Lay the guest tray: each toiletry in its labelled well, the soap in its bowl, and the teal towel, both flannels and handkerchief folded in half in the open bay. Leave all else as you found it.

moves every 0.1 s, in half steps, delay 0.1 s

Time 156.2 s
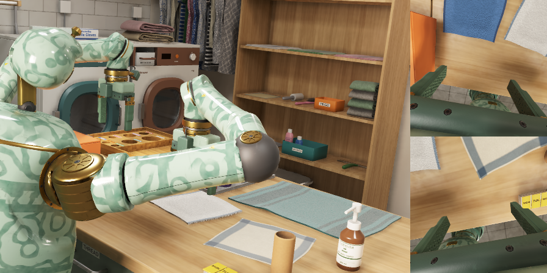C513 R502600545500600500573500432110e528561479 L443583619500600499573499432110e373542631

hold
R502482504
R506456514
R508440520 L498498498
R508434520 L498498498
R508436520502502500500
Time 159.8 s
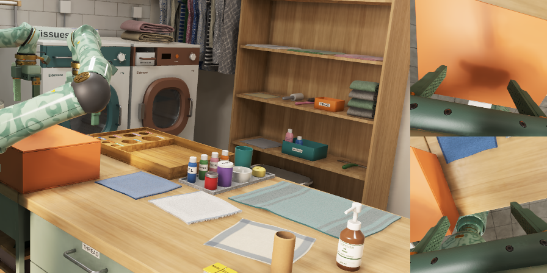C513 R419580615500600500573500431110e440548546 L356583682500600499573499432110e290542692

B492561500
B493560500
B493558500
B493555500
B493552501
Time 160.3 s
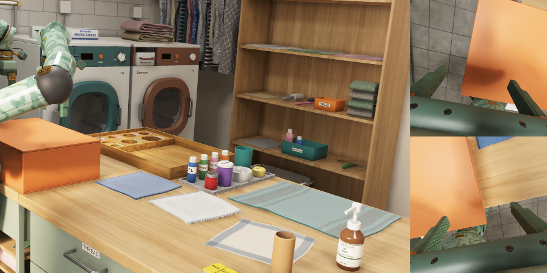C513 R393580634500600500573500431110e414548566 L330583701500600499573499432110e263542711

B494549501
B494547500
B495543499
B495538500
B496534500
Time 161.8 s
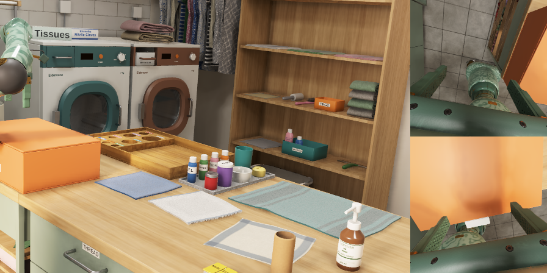C513 R360580656500600500571500430110e378548590 L299583725500600499572499430110e229542738

B501529455
B502535444
B503539436
B503544429
B503547425
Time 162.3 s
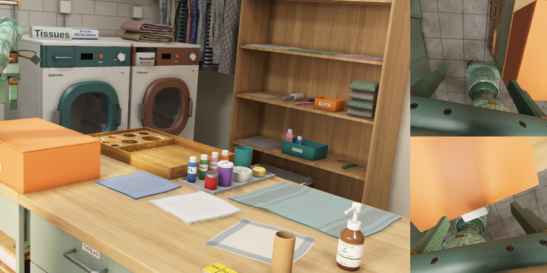C513 R355580647500600500556500417110e362548579 L308583726500600499557499418110e241542751

B503549421
B504550419
L500500500 B504550419
B504549421
B503545427
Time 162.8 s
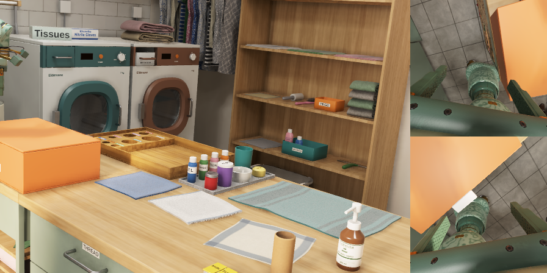C513 R345580634500600500530500405110e332548568 L323583723499600499531499405110e266542767

B503542432
B502538438
B501533446
B501527456
B501521467
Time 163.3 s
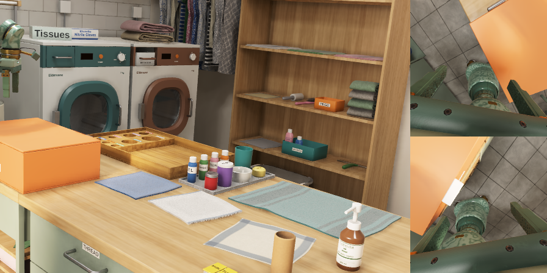C513 R335580627500600500508500400110e306548565 L334583719499600499508499400110e289542774

B500513480
B500506491
hold
hold
hold
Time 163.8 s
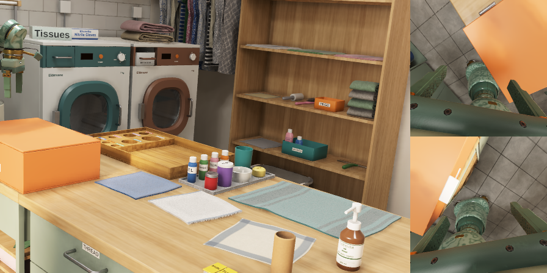C513 R332580625500600500503500400110e298548565 L336583717499600499503499400110e296542775

hold
hold
hold
hold
B500504496
B500511488
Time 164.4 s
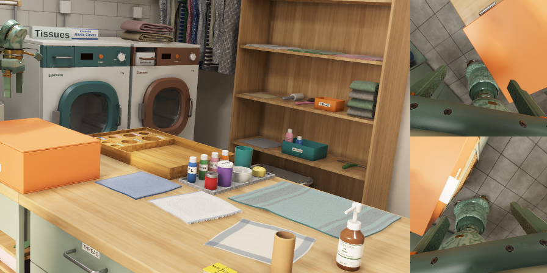C513 R332580625500600500503500400110e299548565 L336583717499600499503499400110e296542775

B500520477
B501528467
B502536459
B502544451
B502550443
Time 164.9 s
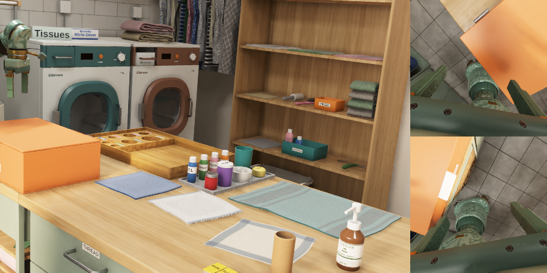C513 R327580627500600500492500400110e289548570 L341583718499600499492499400110e305542779

B503555436
B504559432
B504563429
B504565426
B505566425
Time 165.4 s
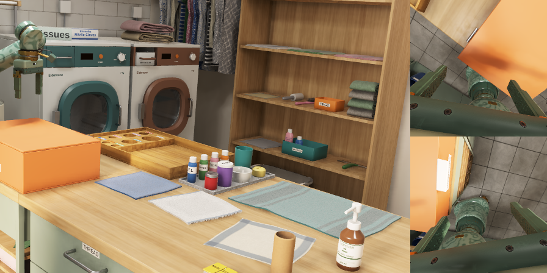C513 R316580632500600500468500405110e266548586 L351583718499600500469499405110e330542785

B505565426
B504563427
B504561430
B503557435
B503552441
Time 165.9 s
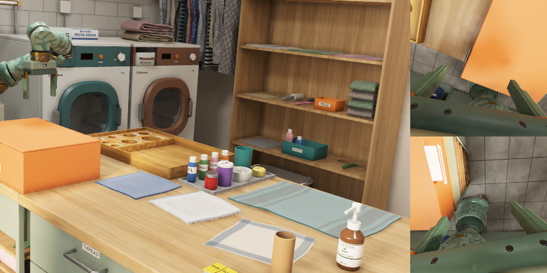C513 R305580642500600500444500417110e245548610 L361583715499600500445499417110e359542785

B502546447
B502539455
B501531464
B500523474
B500515483
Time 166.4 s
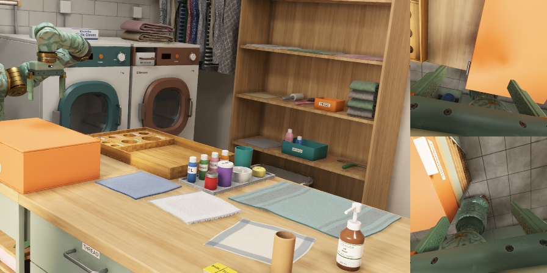C513 R300580649500600500431500428110e234548629 L368583711499600500432499427110e379542780

B500507493
B500504499
B500507501
B500513500
B500518500
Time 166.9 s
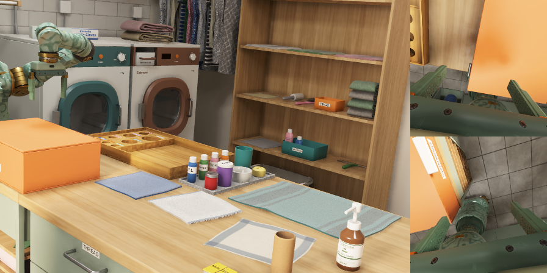C513 R301580651500600500430500429110e234548633 L370583712499600500430499428110e383542781

B500524500
B500529500
B500534500
B500539500
B500544500
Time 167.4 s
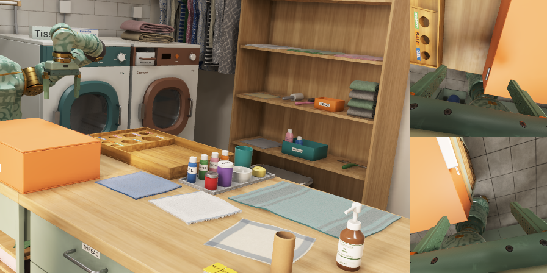C513 R311580661500600500430500429110e243548643 L380583722499600500430499428110e393542790

B500548500
B500551500
B500555500
B500559500
B500562500
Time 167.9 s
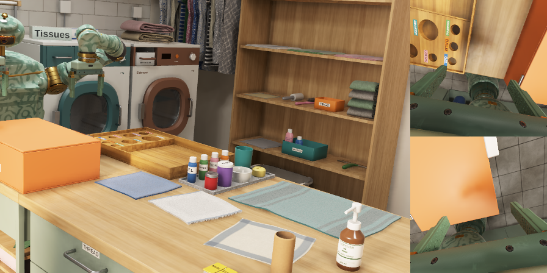C513 R330580680500600500430500429110e261548661 L399583741499600500430499428110e411542808

B500564500
B500566501
B500568501
B500569500
B500570500
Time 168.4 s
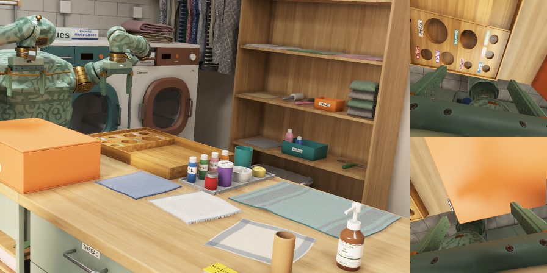C513 R355580705500600500430500429110e285548685 L423583766499600500430499428110e435542833

B500571500
B500570500
B500570500
B500569500
B500568500
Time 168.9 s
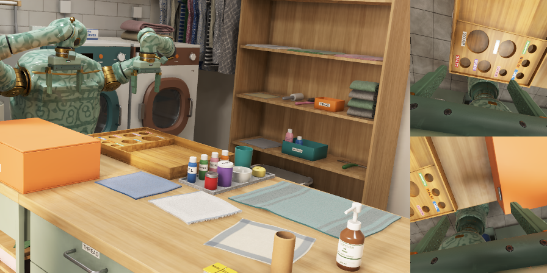C513 R383580734500600500430500429110e317548717 L452583795499600500430499428110e466542864

B500566501
B500564500
B500561500
B500559500
B500555500
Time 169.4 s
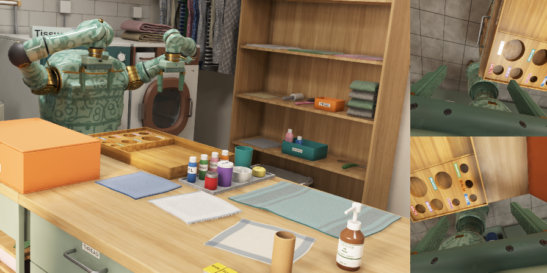C513 R405580756500600500430500429110e336548736 L473583817499600500430499428110e485542884

B500551500
B500547500
B500543500
B500538500
B500534501
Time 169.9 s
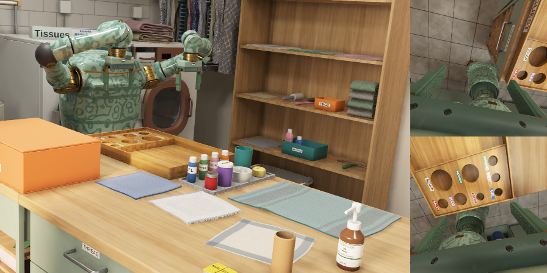C513 R422580774500600500430500429110e354548755 L491583835499600500430499428110e503542903

B500529500
B500523500
B500518500
B500513500
B500507500
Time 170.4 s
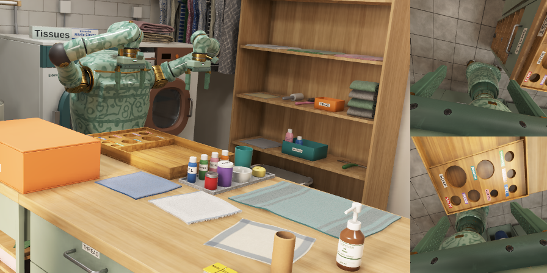C513 R431580783500600500430500429110e364548765 L500583844499600500430499428110e513542913

hold
hold
hold
B500502497
B500507491
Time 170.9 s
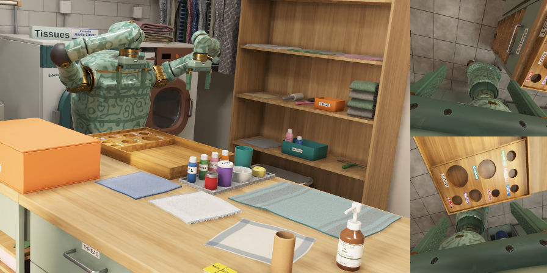C513 R432580784500600500430500429110e365548767 L501583845499600500430499428110e514542914

B500512483
B500517476
B501521469
B501526462
B501531455
